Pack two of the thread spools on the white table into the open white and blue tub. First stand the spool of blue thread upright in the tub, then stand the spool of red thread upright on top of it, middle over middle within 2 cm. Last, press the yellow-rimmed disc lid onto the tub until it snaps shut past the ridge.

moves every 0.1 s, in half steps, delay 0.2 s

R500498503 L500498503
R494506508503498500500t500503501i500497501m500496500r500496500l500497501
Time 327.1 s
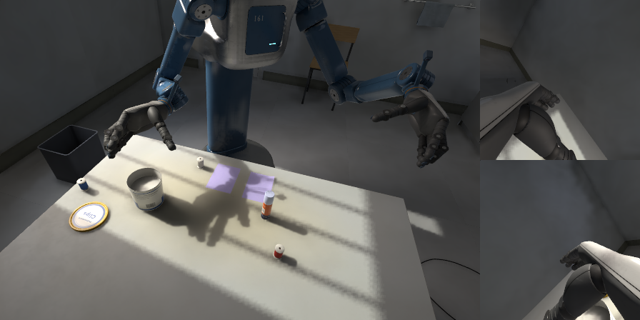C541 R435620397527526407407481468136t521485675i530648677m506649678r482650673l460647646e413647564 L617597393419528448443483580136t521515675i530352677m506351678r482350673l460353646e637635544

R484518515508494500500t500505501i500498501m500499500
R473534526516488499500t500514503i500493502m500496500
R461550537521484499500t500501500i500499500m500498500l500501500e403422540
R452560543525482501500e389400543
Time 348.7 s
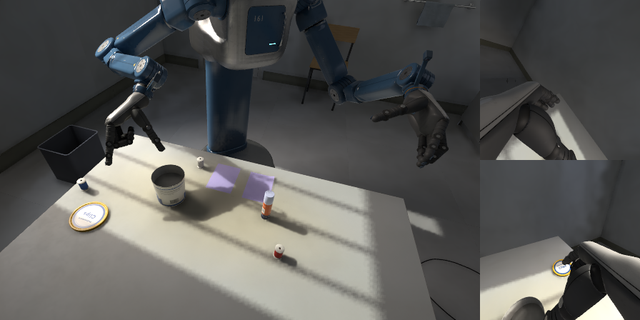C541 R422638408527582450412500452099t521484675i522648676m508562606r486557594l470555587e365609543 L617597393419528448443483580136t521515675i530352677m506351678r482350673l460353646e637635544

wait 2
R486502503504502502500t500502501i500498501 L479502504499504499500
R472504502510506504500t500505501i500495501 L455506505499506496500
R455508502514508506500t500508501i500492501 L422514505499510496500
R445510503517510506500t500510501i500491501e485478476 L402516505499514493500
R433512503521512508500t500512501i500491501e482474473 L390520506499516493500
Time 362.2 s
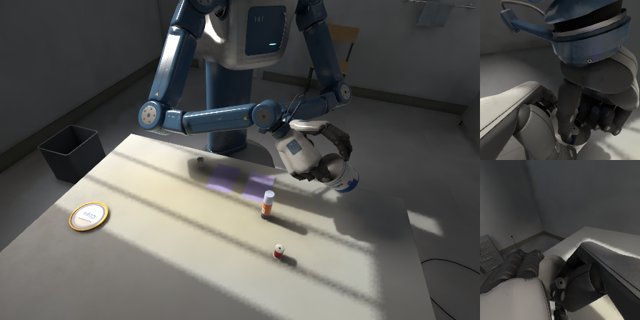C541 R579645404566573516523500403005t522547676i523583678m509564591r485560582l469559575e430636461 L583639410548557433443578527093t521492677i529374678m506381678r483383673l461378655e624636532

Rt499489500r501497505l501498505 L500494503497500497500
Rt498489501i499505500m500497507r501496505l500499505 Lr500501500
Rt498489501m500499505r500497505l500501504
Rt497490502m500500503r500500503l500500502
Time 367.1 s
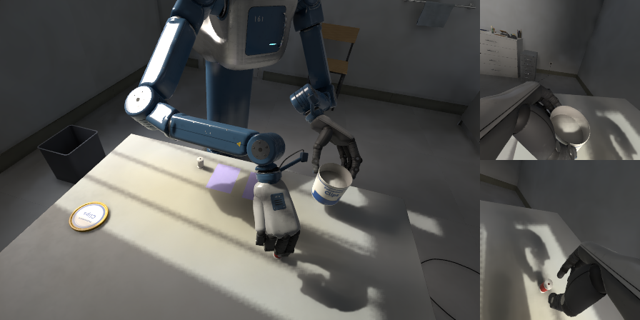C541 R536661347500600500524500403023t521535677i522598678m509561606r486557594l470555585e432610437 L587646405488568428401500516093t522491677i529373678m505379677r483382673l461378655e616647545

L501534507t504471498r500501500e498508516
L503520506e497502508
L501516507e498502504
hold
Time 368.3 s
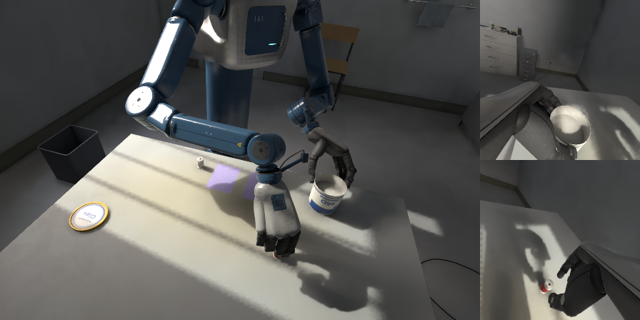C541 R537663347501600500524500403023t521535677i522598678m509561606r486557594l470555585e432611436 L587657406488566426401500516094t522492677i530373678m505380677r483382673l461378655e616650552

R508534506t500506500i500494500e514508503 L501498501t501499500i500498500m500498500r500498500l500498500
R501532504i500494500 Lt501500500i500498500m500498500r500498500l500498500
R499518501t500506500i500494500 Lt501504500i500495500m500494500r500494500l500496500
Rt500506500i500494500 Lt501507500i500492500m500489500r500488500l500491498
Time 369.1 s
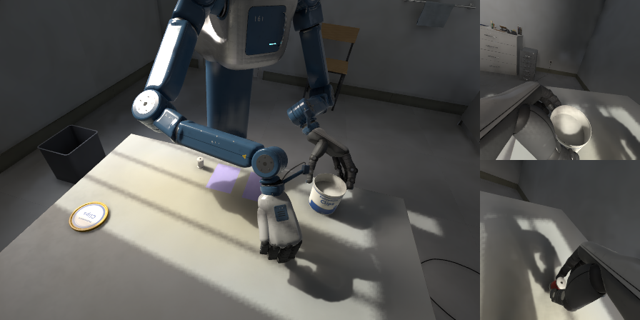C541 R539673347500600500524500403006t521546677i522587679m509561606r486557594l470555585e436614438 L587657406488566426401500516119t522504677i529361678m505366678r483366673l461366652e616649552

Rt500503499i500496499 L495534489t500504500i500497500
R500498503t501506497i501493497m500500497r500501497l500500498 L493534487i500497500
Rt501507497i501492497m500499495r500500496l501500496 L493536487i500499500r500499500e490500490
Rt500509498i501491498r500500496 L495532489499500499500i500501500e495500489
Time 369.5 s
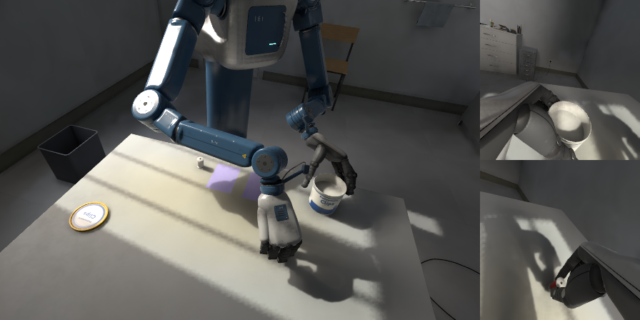C541 R539673347500600500524500403002t521548678i522583679m509561606r486557594l470555585e436614438 L587663403488566426401500516136t521513676i530354678m505355678r482355673l460356648e614650551

Ri501492498m500500495r500500496l501501496 L499520493
Rm500500495r500500496l501501496
Rt501509498m500500495r500500496
Rm500500496r499501496l500501497 Li501495498
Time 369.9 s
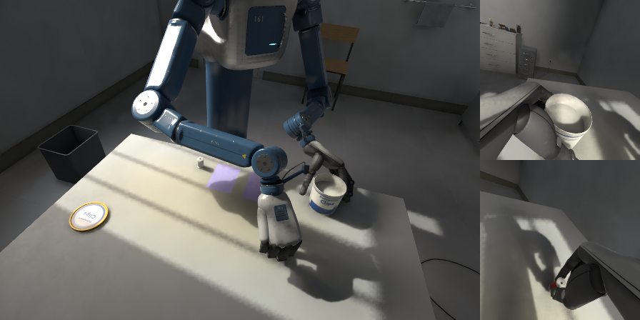C541 R539673347500600500524500403001t521549677i522582679m509561599r486557588l470556580e436614438 L586669401488566425401501516134t521512676i529359679m505355678r482354673l460355647e613650550

Rm500501496r499501497l500501497 Li501494498
Li501493498
Rm500501497r500502498l500501498 Li501493497
Li500495498
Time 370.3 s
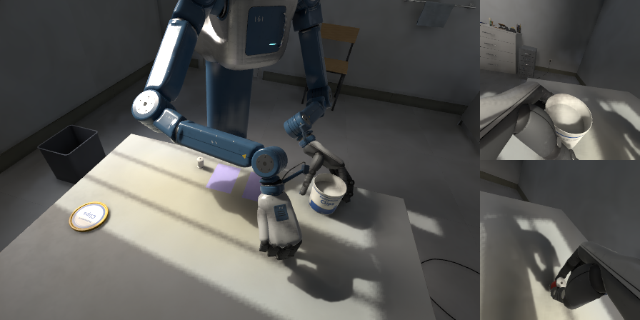C541 R539673347500600500524500403002t521549677i522582679m509562594r486557584l470557576e436614438 L586669401488566426401500516134t521512676i530358679m505355678r482354673l460355647e613650551

Li500499500
Rm500501499r499502499 L500498500t500496500i500497499m500503500r500503500
L499500496t500494500m500504500r500504500l500501500
L500500494t500494500m500505500r500504500
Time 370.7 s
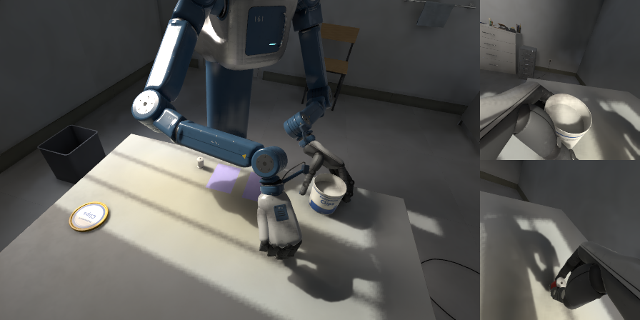C541 R539673347500600500524500403002t521549677i522582679m509563592r486559582l469558574e436614438 L586669401488566426401500516135t521512676i530355678m505355678r482354673l460355647e613650550

Lt500495500m500505500r500504500
Lt500494500m500505500r500505500
Lt500494500m500505500r500505500l500502502
Lt500495500m500505500r500505500l501505503
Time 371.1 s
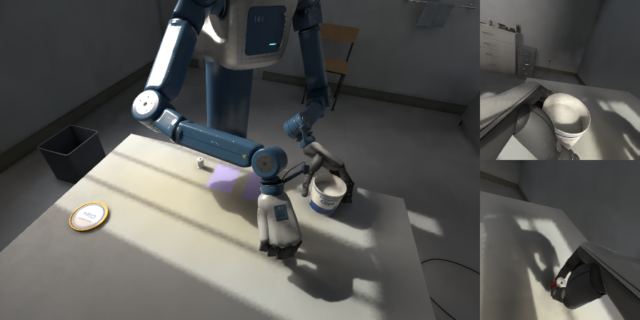C541 R539673347500600500524500403002t521549677i522583679m510564591r485560582l469558574e436614438 L586669400488566426401500516125t522504677i530353677m505361678r483360673l460357647e612650550

Lt500494500m500505500r500505500l501500500
Lt500494500m500505500r500505500l500499500
Lt500495500m500505500r500505500l500499500
Lt500495500m500505500r500505500l500499499
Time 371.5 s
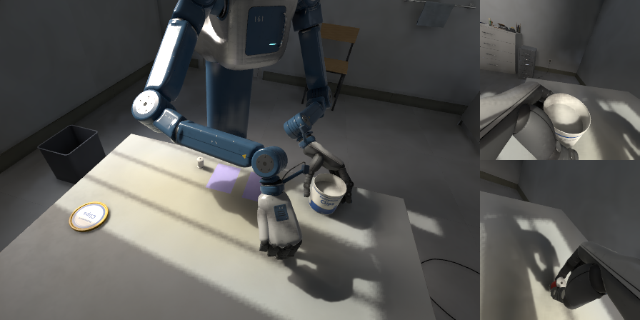C541 R539673347500600500524500403002t521549677i522583679m510564591r485560582l469558574e436614438 L586669400488566426401500516116t522498677i530353677m505367678r483366673l461360649e613650550

Lt500495500m500505500r500505500l500501501
Lm500505500r500505500l500502501
Lt500499500i500503501m501500500r500497500l500504502
Lt500489500i500508502m500502499l500507503
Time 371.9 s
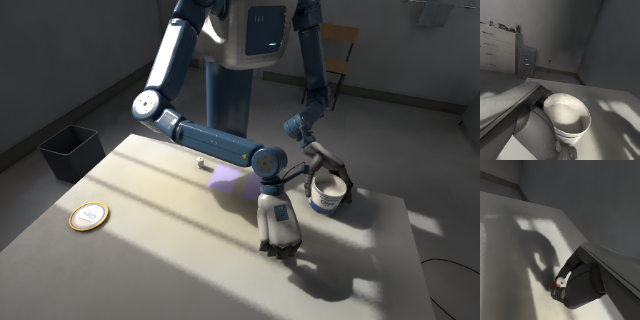C541 R539673347500600500524500403002t521549677i522583679m510564591r485560582l469558574e436614438 L586669400488566426401500516107t522492676i530353677m505373678r483373673l461360649e613650550

Lt501477499i499513503m500506499l500506503
Lt501470498i499515503m500508499
R500494503 L501494501m500511499
R500482503 L501476501t501472497i500510501m500513499r500502500l500501501
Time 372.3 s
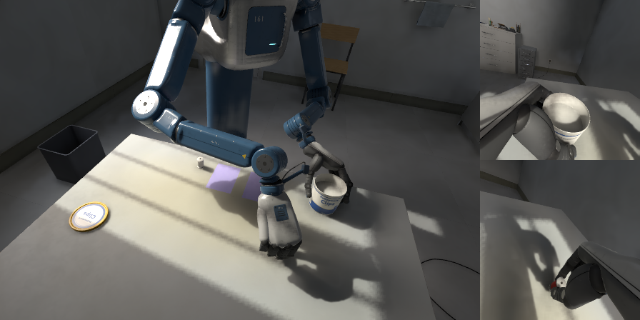C541 R539673347500600500524500403002t521549677i522583679m510564591r485560582l469558574e436614438 L585669400488566426401500516101t522489677i530361679m505372678r483370673l461366652e612650550

R500466503 L499454501
R501444504 L497440503502500496500e505488479
R501430510500500497500 L497440506502500490500i501504500m501515499e508484473
R505424523503500492500 L496448510503500480500
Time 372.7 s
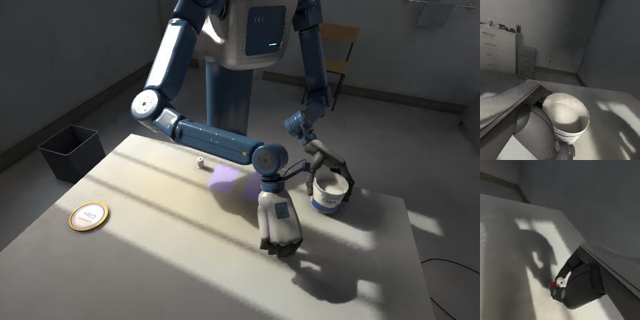C541 R539669347500600500524500403002t521549677i522583679m510564591r485560582l469558574e435614438 L586665400488566426401500516096t520487677i529367680m505371677r483371673l461369653e612650549

R508428540506500486500 L494454511506500472500
R511432558506500480500 L493460513508500468500
R513434568506500475500 L491466514508500465500
R517438578509500472500 L491468514509502463500e506482469
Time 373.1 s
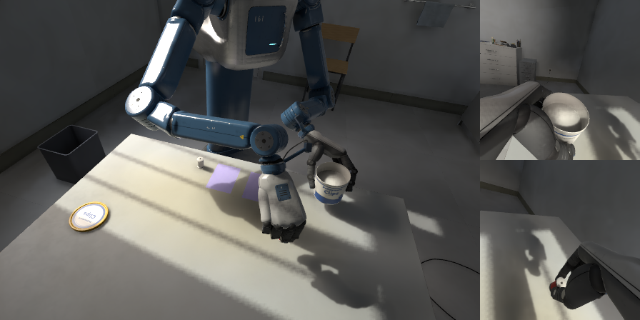C541 R541655352507600501524499403002t521549677i522583679m510564591r485560582l469558574e432611437 L585656401498570428402514516095t520486677i529368679m505371678r483371673l461369653e613648545

R517440581509500469500e457504522 L490468513509502463500e506480466
R518442585511500468500 L493470513509500463500t504473497i500504501e506480466
R515442585511500468500 L491470514509500463500e504482469
R517440584511498468500 L491468514509500463500e505482470
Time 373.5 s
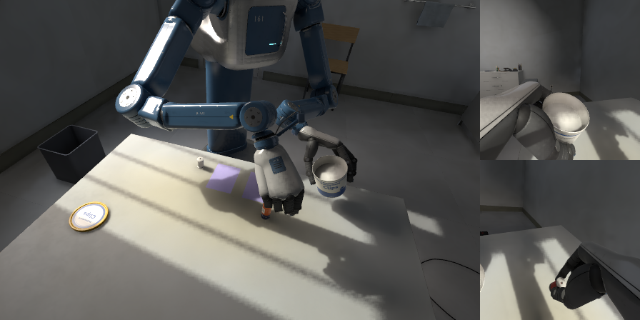C541 R545643367526596505523498403002t521549677i522583679m510564591r485560582l469558574e423612441 L585651404516572433409537518095t520486677i529368679m505371678r483371673l461369653e614645539

R517442584511498468500 L490468513509500463500e503482472
R518444585511498468500 L491472514508500465500e505482473
R518446585511500468500 L493472513508500465500e508480473
R521450580509500469500 L494472514509500463500
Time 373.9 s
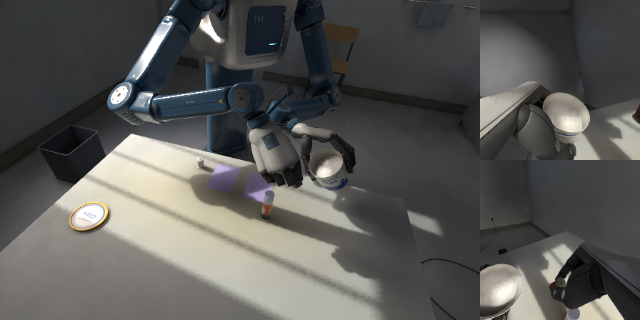C541 R549631384547588510523499403002t521549677i522583679m510564591r485560582l469558574e414613447 L584645406535570437421558521096t522487677i529367680m505372678r483371673l461369653e615641534

R525462573509498472500 L493470513509502463500
R531484559508498479500 L493476513508502470500t500473497m501514499
R537508545506498486500 L496482510505500479500
R536522526
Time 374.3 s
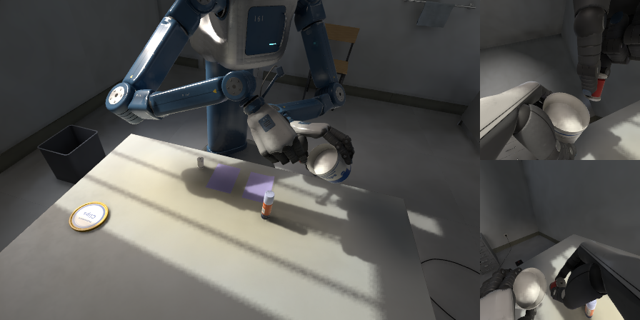C541 R554622399563576514523499403002t521549677i522583679m510564591r485560582l469558574e408617454 L583640409551562441438575525096t523487677i529367680m505372678r483371673l461369653e617638529

R529524513
R515514507 L500494503
hold
hold
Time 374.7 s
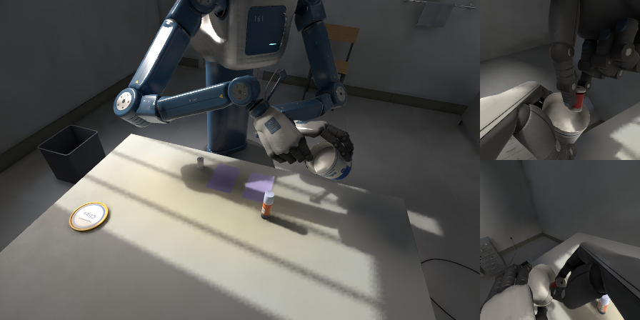C541 R560626403566574516524500403002t521549677i522583679m510564591r485560582l469558574e412623457 L583639409555560442443578526096t522487677i529368680m505372678r483371673l461369653e617637528

L498494504501500499500
L500494503
hold
hold
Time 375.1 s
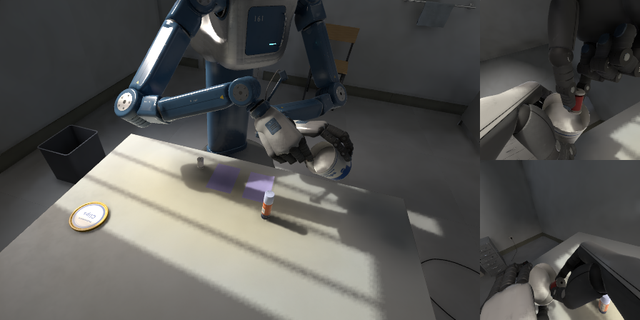C541 R561627404566573516524500403002t521549677i522583679m510564591r485560582l469558574e413624457 L583639409555560442443578527096t522487677i529368680m505372678r483371673l461369653e617637528

hold
R517510503t502508498 Lt499472497
R534522504500502500500
R547530505
R544528505499502499500
R534524506
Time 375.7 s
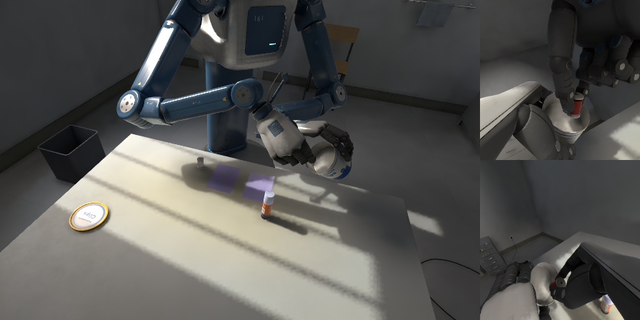C541 R564629404566573516524500403002t522549677i522583679m510564591r485560582l469558574e416626457 L583639409555560442443578527096t522487677i529368680m505372678r483371673l461369653e617637528

R524520508
R521518508
R518516507
R511510506
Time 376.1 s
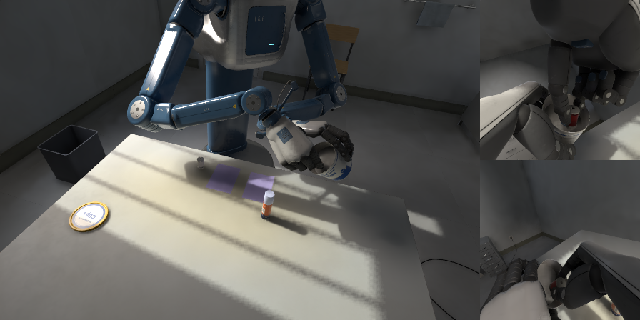C541 R571635404566573516523500403002t522549677i522583679m510564591r485560582l469558574e422630459 L583639409555560442443578527096t521487677i529368680m505372678r483371673l461369653e617637528

R504502504t501506498i501494498
R500498503500500500500t500502499i500498499
Rt500499500i500501500
hold
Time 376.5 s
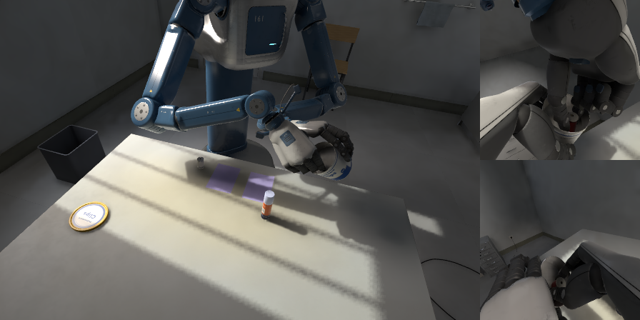C541 R573637405566573515523500403003t522549677i522583679m510564591r485560582l469558574e425632460 L583639409555560442443578527096t521487677i529368680m505372678r483371673l461369653e617637528

Rt500499500i500501500
Rt500499500i500501500
Rt500497500i499503500
Rt500494500i499506500m500500503r500499502l500499502
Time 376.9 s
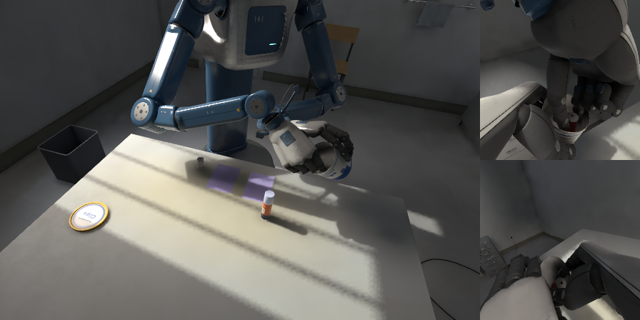C541 R573637405566573516523500403005t521547677i522584679m510564591r485560582l469558574e425632460 L583639409555560442443578527096t521487677i529368680m505372678r483371673l461369653e617637528

Rt500494500i499507500r500497505l500498505
Rt500497499i499505499m500497507r500499504
Ri500502499m499499505r500500503
Rr500500503l501500502
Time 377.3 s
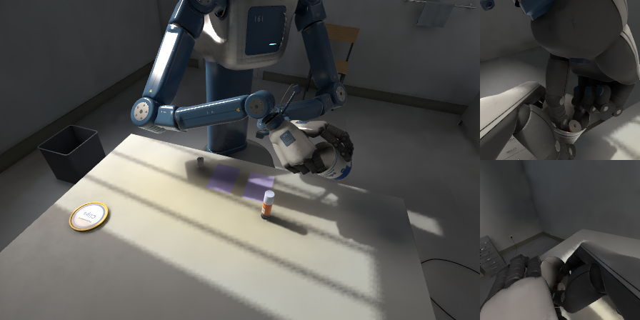C541 R573637405566573516523500403013t521542677i522590679m510564594r486558585l469557577e425632460 L583639409555560442443578527096t521487677i529368680m505372678r483371673l461369653e617637528

Rt500497500m499500503l501500502
Ri499503501m500500503r500500503l501500502
Rt499496501m500500503r500500503l500500502 Li501503501
Rm500500503r500500503l500500502
Rt499496501i499503500m500500503r500500503l500500502
Rt499496501m500500503r500499502l501500502
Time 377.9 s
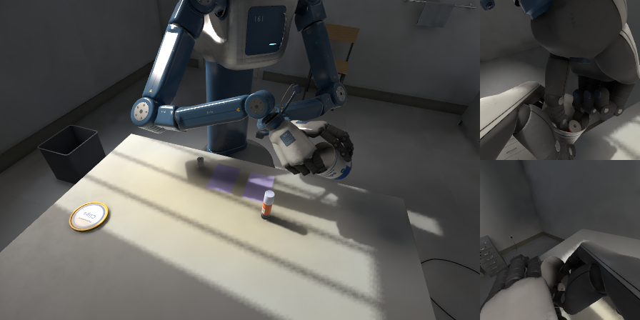C541 R573637405566573516523500403011t522544676i522590678m509562601r486558590l469556581e425632460 L583639409555560442443578527096t521487677i529368680m505372678r483371673l461369653e617637528

Rm499500503r500499502
Rt499496501l501499501
R504492504t499496501
R510484504i500504501
R501466501t500496501i500504501
R477448497t500497500i501501500m499500500e483474480
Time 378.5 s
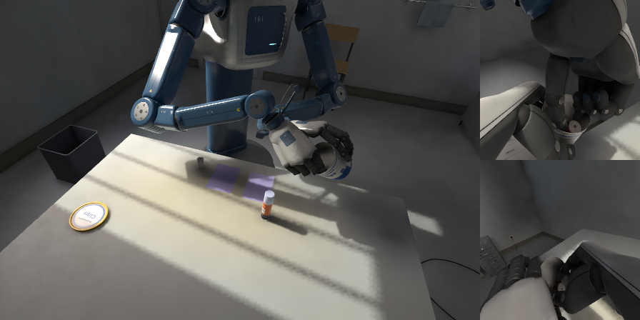C541 R573637405566573516523500403012t521542677i522590678m508561605r486557594l470555584e425632459 L583639409555560442444578527096t520487677i530367680m505372678r483371673l461369653e617637528

R449434490t501497500i501502500e458458476 Lt502472497
R431428489t501496499i501505500
R415444487501504504500t500500499i500502500m499500500
R404470487503510509500t500498500i500504500
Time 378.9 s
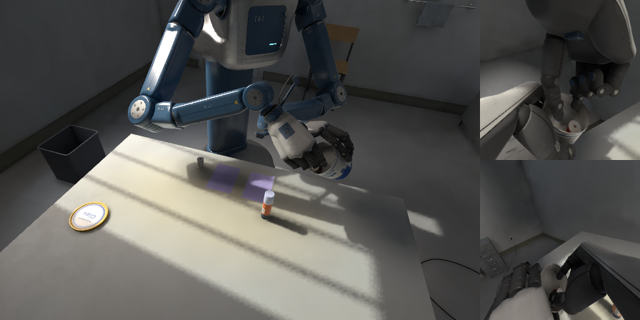C541 R569628404567573515523500403018t521538677i523592678m508562606r486557594l470555584e422628456 L583639409555560442443578527096t521487677i530367680m505372678r483371673l461369653e617636528

R397498488505514511500t500495500i500506500m499500500 L490496504500504503500
R396512489504516513500t500491500i500510500 L472498502501508504500e496500496
R393518489505518514500t500489500i500511500 L445500503505514509500e489502494
R394520491504518516500t500489500i500511500 L421500501507522513500e480504494
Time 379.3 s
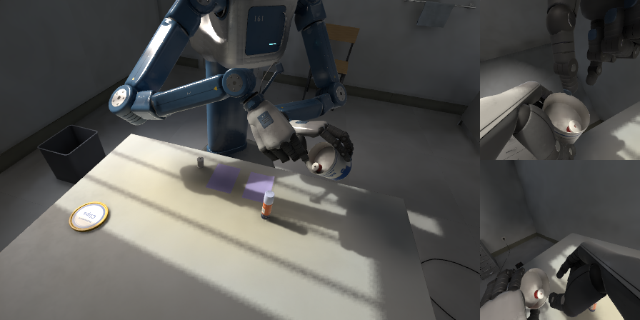C541 R554621401565575513518501402022t521536677i524596678m507562606r486557594l470555584e407619457 L583639409555560442443578527096t521487677i530367680m505372678r483371673l461369653e617637528

R393520489504518516500t500489500i499510500 L405502502508526517500e475508497
R394520491504518516500t500489500i499510500 L401504501508528517500e475508497
R394520488504518516500t500489500i499511500m501500500 L402504499508528517500e473508495
R394520488504518516500t500489500i499511500 L404504498508528517500e475506494
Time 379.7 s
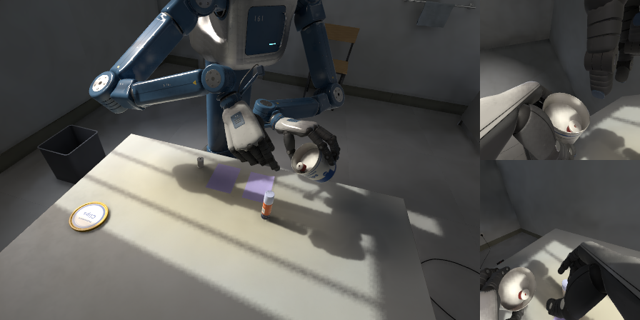C541 R532625398559580507505505400042t521523677i524610678m506562606r486557594l470555584e391610463 L570641409544566439442573536096t521487677i530367680m505372678r483371673l461369653e614638527

R394520488504518516500t500489500i499511500 L402504499508528517500e475506494
R394520488504518516500t500489500i499510500m501500500 L404504501508528517500e476504492
R396520489504518516500t500489500i499510500 L405504499507528519500e476502492
R400518491505518514500t501489500i500511500 L408504499507528519500e478502491
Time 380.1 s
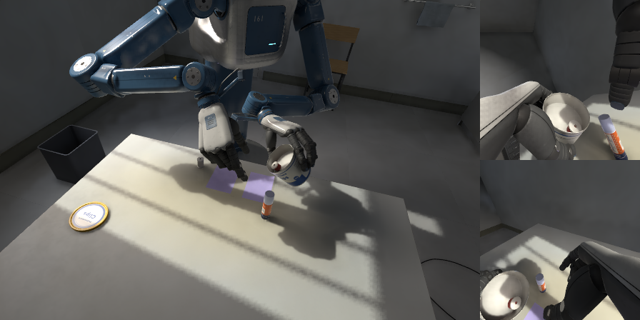C541 R511630395553585502492507401063t521509677i523624678m507562606r486557594l470555584e377598469 L549644408524574437442563552096t521487677i530367680m505372678r483371673l461369653e609639526

R403518491505518514500t500489499i499507500m501500500e463444525 L411504499508526517500t503472497i499504500e478500491
R404518489504518516500t500492499i500508499e475488535 L412504498508526517500e476500490
R401518489504518516500e481508543 L411504497507526516500e475498488
R398520489504518516500t500498500i500503499 L410506498508526517500e476498487
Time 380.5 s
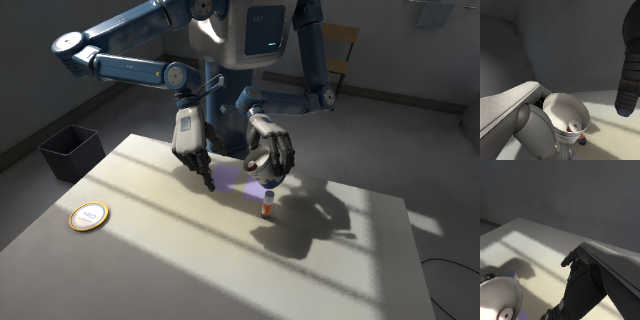C541 R488635391544590498478509403087t521493677i522640678m508562606r486557594l470555584e366583475 L527647407501580439447552567096t521487677i530367680m505372678r483371673l461369653e604640525

R396518486504518516500 L404504498507528519500e479490478
R394520488504520516500 L402502496507528519500e501464452
R394520488504520516500 L404504495507528519500e519436427
R394520488504520516500 L405504494508528517500e519422418
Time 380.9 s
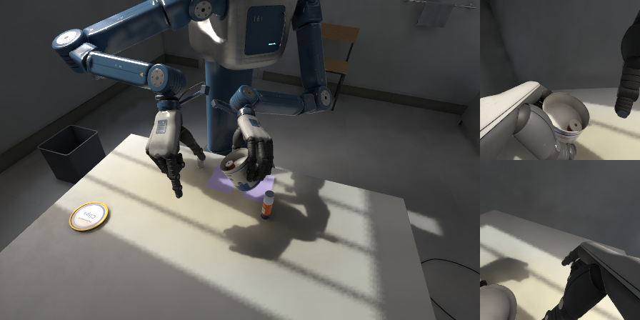C541 R467639388536593496465509407094t521488676i521644677m509562606r486557594l470555584e362585484 L507649406481582446455542579096t522487677i529368680m505372678r483371673l461369653e599639522

R394520488504518516500 L405506494509528519500t500473497i501503501e499442438
R394520488504518516500 L404506495509528519500e480468461
R394520488502520517500 L402506496509530519500e465484475
R393518486502520517500 L404506495508530517500e461486477
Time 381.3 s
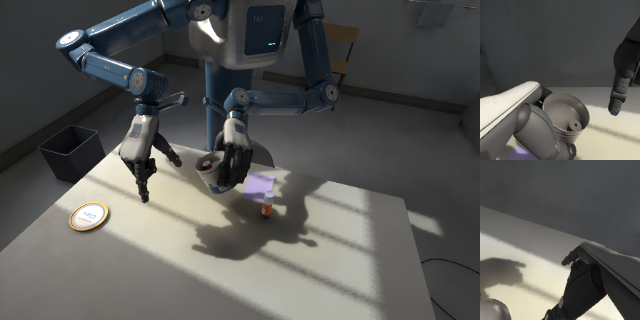C541 R446643385527596495453508412094t521488676i521645677m509562606r486557594l470555584e360588493 L486652405463581456466533588096t522487677i529367680m505372678r483371673l461369653e600627509

R393520486504520516500 L404504492507528519500e457484475
R393522486505520517500 L404504492507526519500e452482474
R396520486504520516500 L403504494508526520500e448478472
R396518486502520517500 L408508494509526519500e445476472
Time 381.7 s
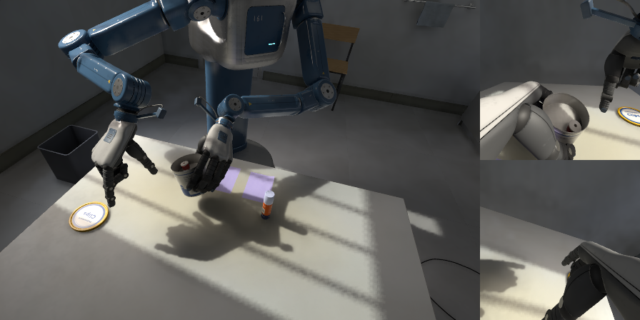C541 R424648382517598495441506419094t521488676i521645677m509562606r486557594l470555584e358589498 L465655404446579471482523596096t520487677i530366680m505371678r483371673l461369653e593625504

R394520488504518516500 L415510492508524517500t504473498i500504501e445472472
R396520486502518517500 L434512494510518516500e451474475
R403524488503518514500 L452518496512512516500e455484485
R424536493501514513500 L477526497515506513500
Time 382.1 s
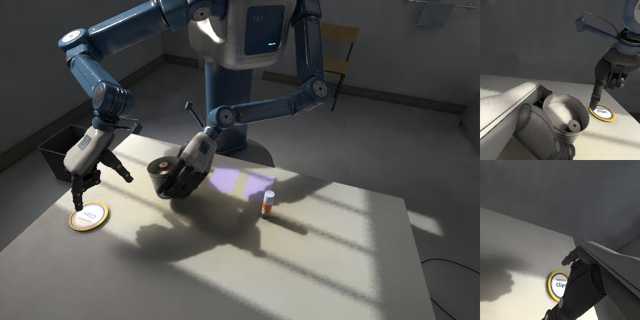C541 R403652379507600496431502428094t521488676i521645677m509562606r486557594l470555584e358588500 L445658403433573488498515599096t520486677i530366680m505371678r483371673l461369653e583620499

R446546496501510510500 L494528497517502509500
R472550499 L503526497514498506500
R490542501 L504522499510498504500
R498524504 L503518503
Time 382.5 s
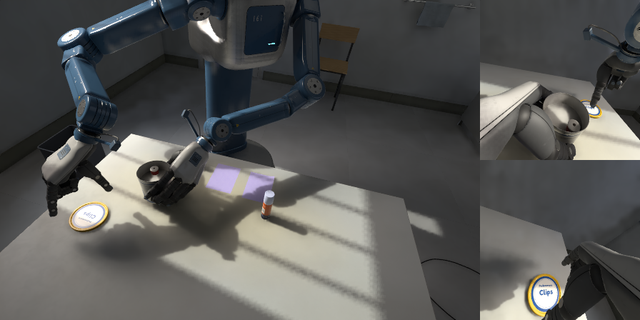C541 R386660377499600498425498434094t521488676i521645677m509562606r486557594l470555584e358588500 L438664403426567500504504600097t521486677i530366680m505371678r483371673l461369653e578616496

L503512503
hold
hold
hold
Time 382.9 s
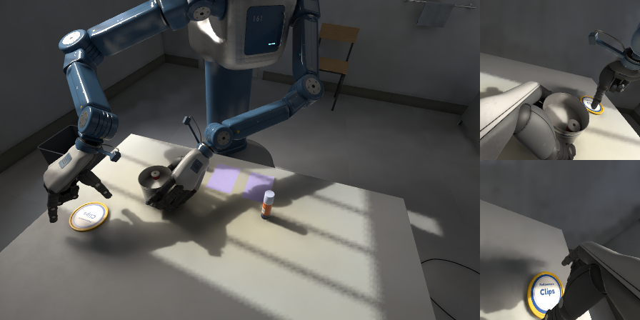C541 R385666376498600498424497435094t521488676i521645677m509562606r486557594l470555584e358589499 L438669403425566503503500600097t521486677i530366680m505371678r483371673l461369653e576617497

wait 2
L503498503
Rt500499500i502501500m499500507
Rt500498500i506502500m498508533
Rt500497499i509503500m498542562 L501498501
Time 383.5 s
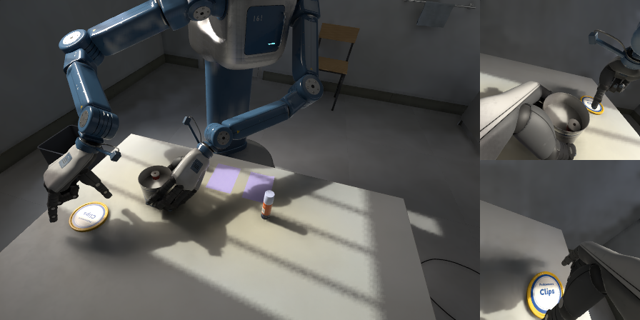C541 R385666377498600498424497435094t521488676i521645677m509562606r486557594l470555584e358589499 L438669403425566502503500600097t522486677i530366680m505371678r483371673l461369653e576618497

Ri509503500m501574560
Ri503502499m502568534
Ri503500500m502546509
Rm501521500
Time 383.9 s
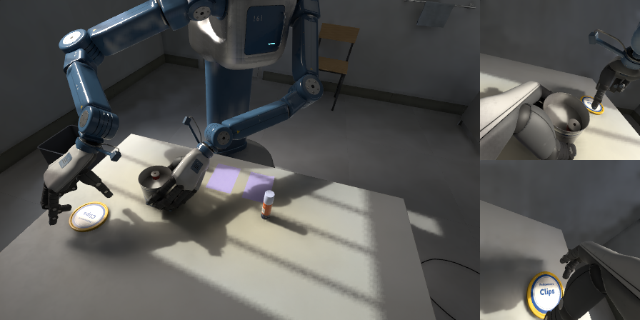C541 R385666377498600498424497435118t521485675i530648677m507601670r486557594l470555584e358589499 L438669403425566502503500600097t522487677i530366680m506371678r483371673l461369653e576618497

hold
Ri501504499
hold
hold
